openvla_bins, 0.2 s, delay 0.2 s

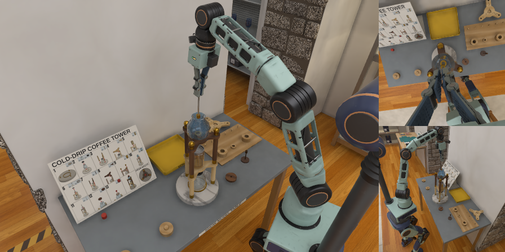R 35 -131 1003, -9 71 70, 72 -44 54, 5. Base. Camera 1846, -1 -78 -62

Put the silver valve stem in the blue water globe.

128 141 139 128 128 128 0 128 128 128
